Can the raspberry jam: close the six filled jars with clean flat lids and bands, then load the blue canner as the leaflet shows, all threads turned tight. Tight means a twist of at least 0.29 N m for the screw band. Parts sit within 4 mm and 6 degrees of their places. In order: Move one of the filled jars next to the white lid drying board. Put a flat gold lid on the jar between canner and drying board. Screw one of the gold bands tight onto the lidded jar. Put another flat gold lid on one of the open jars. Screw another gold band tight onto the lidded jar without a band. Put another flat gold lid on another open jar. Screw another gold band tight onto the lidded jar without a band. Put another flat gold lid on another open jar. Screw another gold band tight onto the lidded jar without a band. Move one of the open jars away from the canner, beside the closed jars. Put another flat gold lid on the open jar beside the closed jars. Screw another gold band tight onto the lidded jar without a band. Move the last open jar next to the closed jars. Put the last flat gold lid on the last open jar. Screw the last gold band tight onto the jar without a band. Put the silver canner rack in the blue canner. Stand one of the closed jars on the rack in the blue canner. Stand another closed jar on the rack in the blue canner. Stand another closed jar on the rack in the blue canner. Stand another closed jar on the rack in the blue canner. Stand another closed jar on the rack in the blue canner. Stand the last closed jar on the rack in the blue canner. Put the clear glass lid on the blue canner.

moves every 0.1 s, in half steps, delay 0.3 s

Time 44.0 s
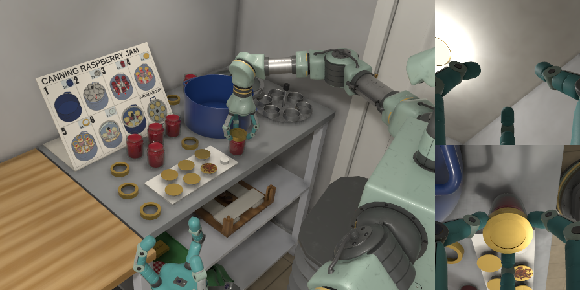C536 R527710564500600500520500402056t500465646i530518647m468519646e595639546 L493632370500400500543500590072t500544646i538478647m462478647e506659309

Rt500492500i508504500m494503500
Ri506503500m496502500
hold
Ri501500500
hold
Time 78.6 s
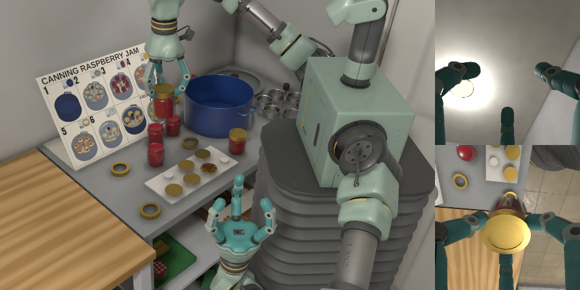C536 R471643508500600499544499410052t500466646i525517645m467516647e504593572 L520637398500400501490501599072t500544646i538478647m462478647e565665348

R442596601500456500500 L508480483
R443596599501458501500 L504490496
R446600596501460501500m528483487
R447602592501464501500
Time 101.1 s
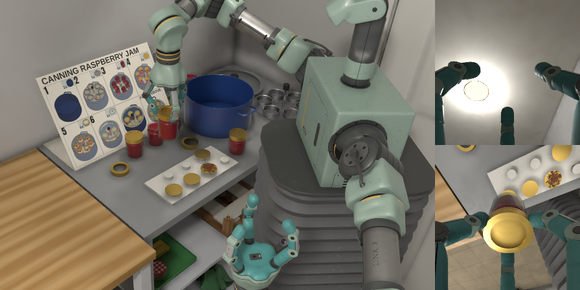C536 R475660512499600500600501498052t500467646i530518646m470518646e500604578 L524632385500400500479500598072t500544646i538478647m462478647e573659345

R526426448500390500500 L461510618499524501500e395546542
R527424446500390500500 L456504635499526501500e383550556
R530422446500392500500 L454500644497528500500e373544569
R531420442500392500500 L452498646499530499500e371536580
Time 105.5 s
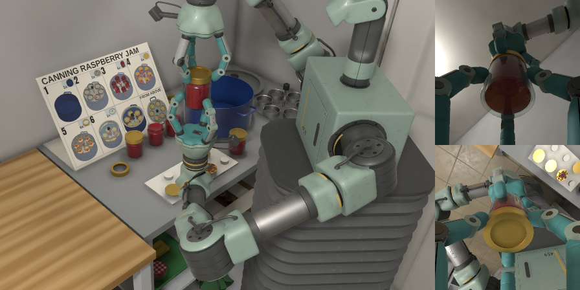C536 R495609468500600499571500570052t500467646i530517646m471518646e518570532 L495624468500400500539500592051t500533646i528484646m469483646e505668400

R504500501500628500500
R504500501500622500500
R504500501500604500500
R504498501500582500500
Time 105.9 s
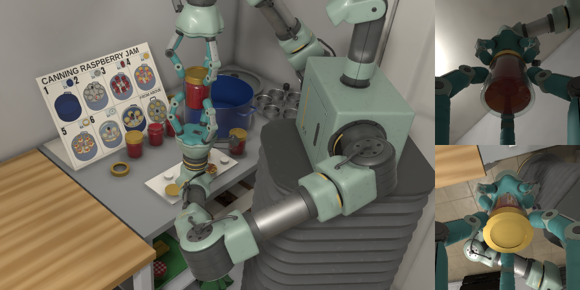C536 R495609468500600500600500497052t500467646i530518646m470517646e518569532 L495624468501400500539500592051t500533646i528484646m470483646e505668400

R504498501499568499500
R504498501499562499500
R504498504499562499500
R506498503501560499500 Li484513494m521509493
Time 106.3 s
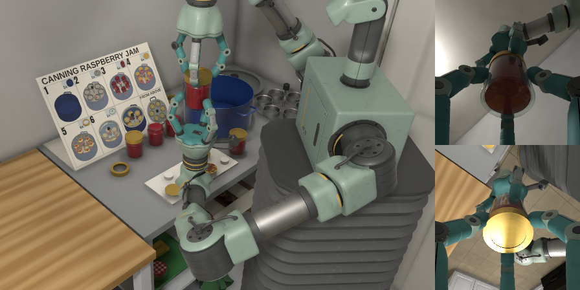C536 R495609468499600500577500436052t500467646i530518646m470517646e519569531 L495624468500400500539500592051t500533646i528484646m470482646e505668400

R503496503500492500500 L503498503500500500500i486515494m522507492
Rm521484490 Lm523505492
hold
hold
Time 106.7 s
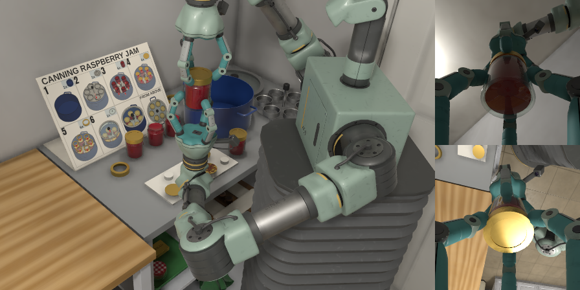C536 R495609468500600500545500411052t500467646i532516646m473520646e519569531 L495624468500400500540500592051t500533646i526480645m468486646e505668400

hold
R503496503499506501500 Li483515492m520506493
R503496503499510501500
R504496501500516500500
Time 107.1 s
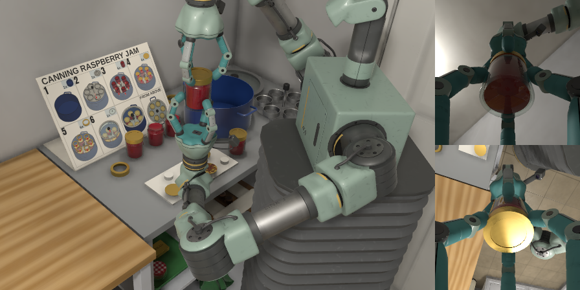C536 R495609468500600500558500419052t500467646i531517646m472518646e519569532 L495624468501400500540500592051t500533646i528482646m470484646e505668400

R504496501501520501500
R503496500501520501500i471490488m521483490 Li484516492m521505493
R503496503499516501500 L503496500
R503496503500512500500 Li485518492
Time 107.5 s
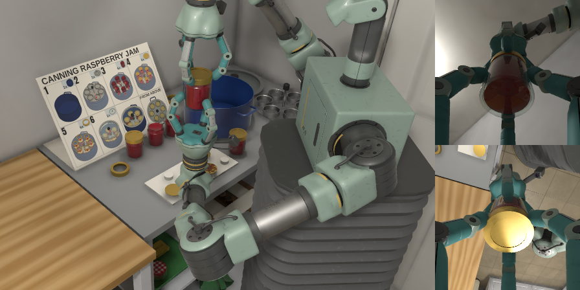C536 R495609468500600499553499415052t500467646i531517646m473519646e519569532 L495624468501400500541500591051t500533646i528482646m470484646e505668400

hold
Ri471492488m519482490 Lm523503493
hold
Li486519492m523502493
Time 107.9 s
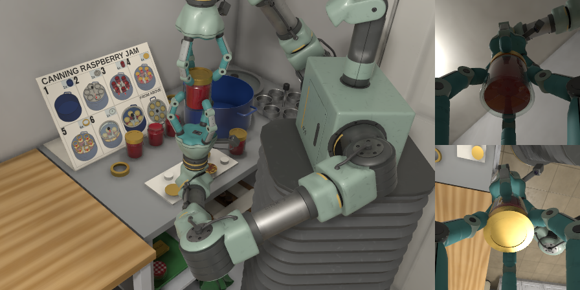C536 R495609468500600499547500412052t500467646i531517646m473519646e519569532 L495624467501400500541500591051t500533646i527482646m469485646e505668400

Ri470491488m518481490 Lt500488496i487511495m516505495
Lt500496499i496505499m506501499
L501498501500494500500t500501500i501500500m500499500
L501498501500496500500t500502500i503500500m500498500
L503500503t500503500i504500500m499497500
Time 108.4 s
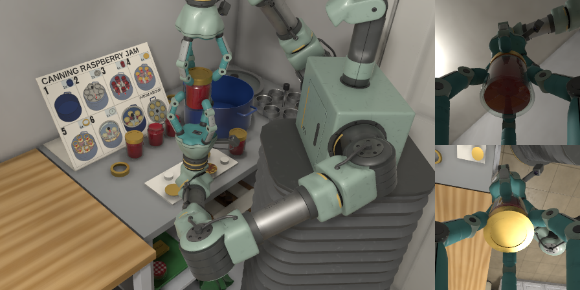C536 R495609468500600500546500411052t500467646i531517646m473518646e519569531 L495624467501400500541500591052t500533646i527481646m468485646e505668400

Rt500519493i477487490m525485490 L503514503t500504500i504499500m498497500
Ri480485491m526488490 L506534500t500507500i508498500m494495500
Ri481484491m528488489 L512554481500494500500t500506500m494495500
R503498503 L520562454500488500500m497497500
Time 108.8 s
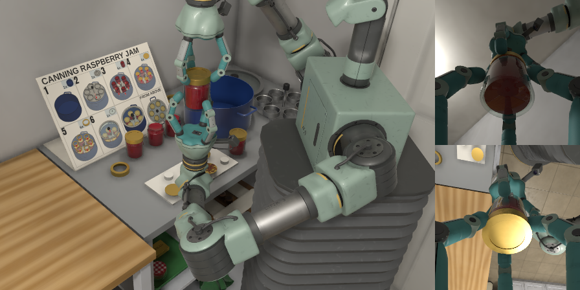C536 R495609468500600500545500411052t500467646i525521645m467514646e519569531 L495625467501400500540500592059t500537646i531479646m466482646e506669400

R499510513499496501500 L534548415500480500500t500502500m500499500
R493526526500494500500 L545528384500476500500e574518394
R483550546500488500500i479484490m527488489 L552510364499472501500e586498378
R474572565500482500500 L553502360500470503500e596488379
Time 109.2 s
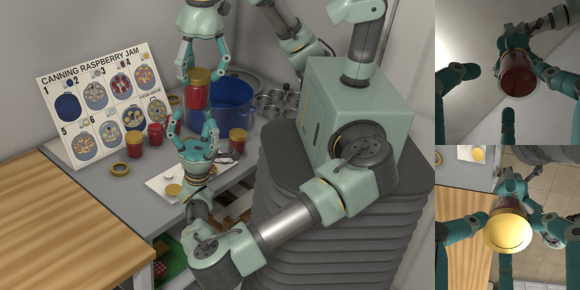C536 R494610468500600500545500411052t500467646i527520646m468515646e519569532 L498635460500400500534500594071t500543646i537478646m461478646e513678394

R467592581500476500500 L553498360501470501500
R464602591500472500500 L554496363501470501500
R463606595500468500500 L554496363501472501500
R463606595500464500500 L553496360501470501500
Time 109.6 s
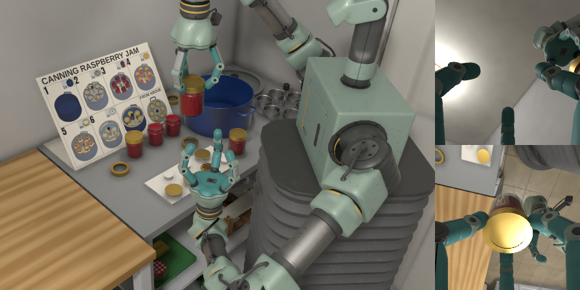C536 R490622478499600500554500416052t500467646i528519646m469516646e512575545 L507637434500400500516500599071t500544646i537478646m462478646e530676371

R462606593500460500500i478483489 L555496358501470501500e622460424
R462608593500458500500 L553494360501470501500e618452434
R462608593500458500500 L548488371501474501500e606448448
R462608593500458500500 L542482390501478501500
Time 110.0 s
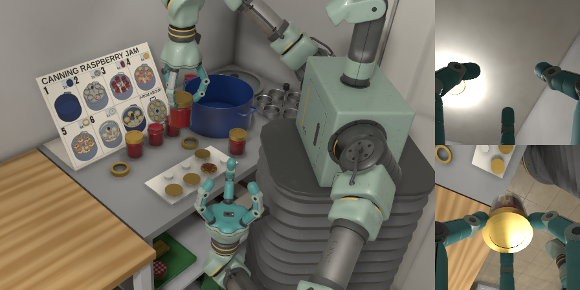C536 R483642495500600500571500430052t500467646i528519646m470516646e505586562 L516637409500400500498500600072t500544646i537478646m462478646e553671354

R462608593500458500500 L531474420501482501500
R462610593500460500500 L521470449501486501500
R462610593500460500500 L511476475
R462610590500462500500
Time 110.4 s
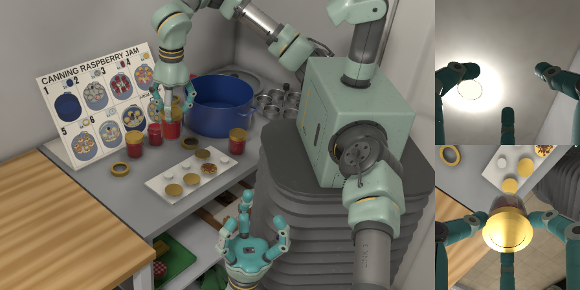C536 R476660509500600499586500448052t500467646i529518646m471517646e503596574 L523635390500400501484501599072t500544646i537478646m462478646e567664347

R464610588501464501500
R465610587501468501500 L501498501
R467604581501472501500
R471594571499478501500
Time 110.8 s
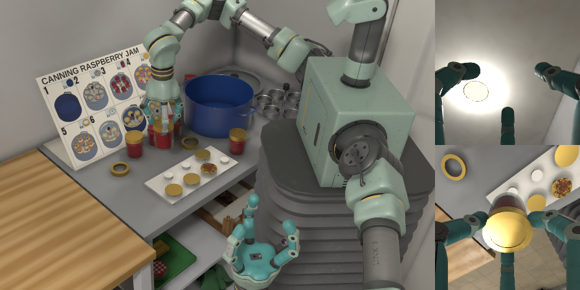C536 R469681526501600499596499471052t500467646i529518646m471517646e502609586 L524632385500400500480500598072t500544646i537478646m462478646e573659345

R480578549499486501500
R490562532500492500500
R497544516501496501500
R499530507
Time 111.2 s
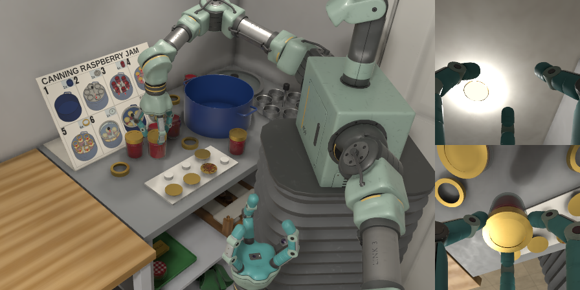C536 R462702540500600499599499488052t500467646i530518646m471517646e504623594 L524632385500400500480500598072t500544646i537478646m462478646e573659345

R501518501
R503512500t500515495i482487493m518490493
Rt500505498i494495498m506497498
Rt500499500i501500500m499500500
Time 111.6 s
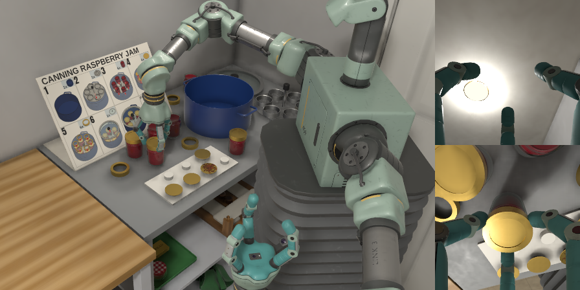C536 R462710542500600500600500490052t500467646i530518646m471517646e503627595 L524632385500400500480500598072t500544646i537478646m462478646e573659345

Rt500498500i501501500m498501500
Rt500497500i502502500m498501500
Rt500497500i503502500m497502500
Rt500493500i507504500m494504500
Ri505502500
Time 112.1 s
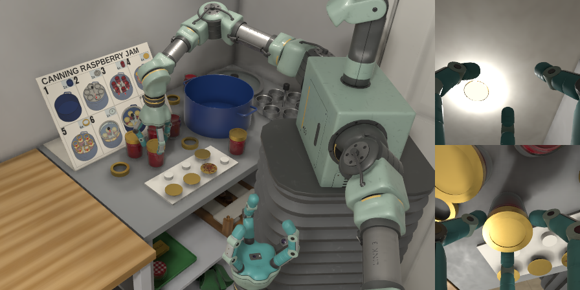C536 R462710542500600500600500490057t500464647i532519646m469518646e503628595 L524632385501400500480500598072t500544646i537478646m462478646e573659345

Rm496502500
hold
Rt500499500
hold
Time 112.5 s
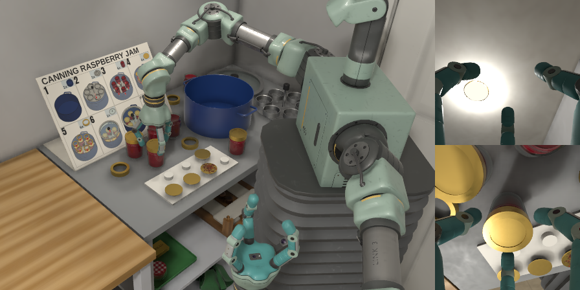C536 R462710542500600500599500490070t500457646i537522646m463522646e503628595 L524632385501400500480500598072t500544646i537478646m462478646e573659345

hold
R501484501500498500500t500505500i496498500m504498500
R506468503500496500500
R522454506500490500500t500501500i499499500m501500500
R546450512499478499500t500505499i493496499m507496499e527466527
R585458522499458499500t500501500i499500500m500499500e543466544
R619472532500440500500t500506499i494496499m506496499
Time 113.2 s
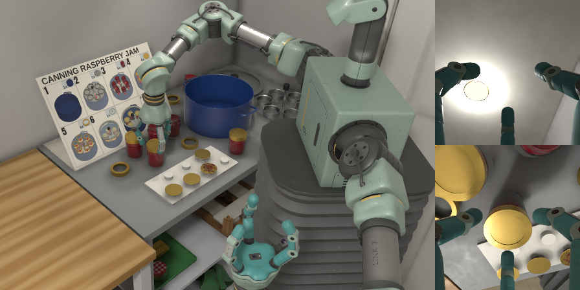C536 R462707542500600500600500492064t500460647i535520647m465520646e504625596 L524632385500400500480500598072t500544646i537478646m462478646e573659345

R639502537500428500500t500499501i502501501m499501501
R639530537500422500500
R615558528499430499500
R585572520500444497500t500499500i501501500e523548531
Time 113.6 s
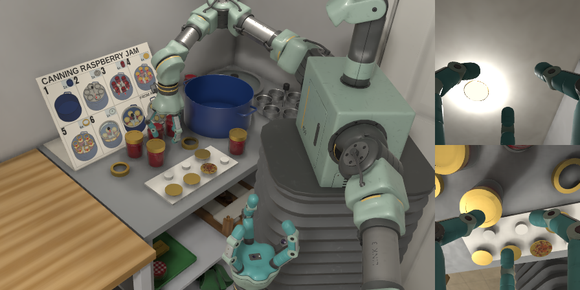C536 R478701546500600500598500519055t500464646i531518646m469517646e514621606 L524632385501400500480500598072t500544646i537478646m462478646e573659345

R549570512500462497500m499500500e505548512
R524556506500476500500e497540503
R509532502500488500500
hold
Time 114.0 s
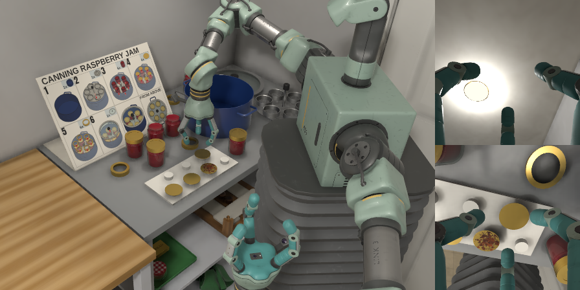C536 R497711551500600500582500557061t500462647i533519647m467519647e520628613 L525632385501400500480500598072t500544646i537478646m462478646e573659345

hold
R503498500
hold
R501502501
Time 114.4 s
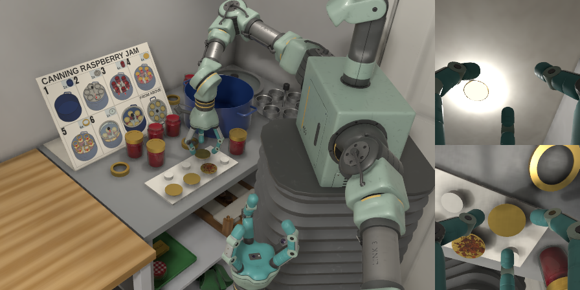C536 R499717551501600500577500563061t500461647i533519647m467519647e520631613 L524632385501400500480500598072t500544646i537478646m462478646e573659345

R501512501
R501524501
R503526500
R503520500
R501512501
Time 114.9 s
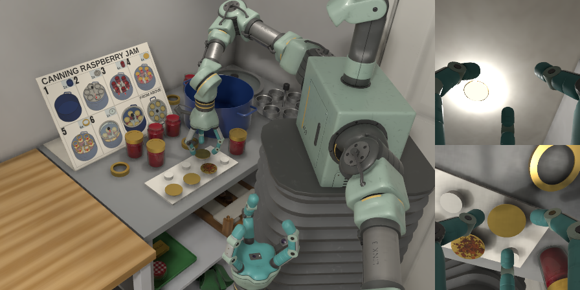C536 R499719551501600500578500563061t500461647i533519647m467519647e519632612 L524632385500400500480500598072t500544646i537478646m462478646e573659345

R501508501t500505500i496498500m504498500
Ri495497500m505497500
Rt500505500m505497500
Rt500505500i495497500m505497500
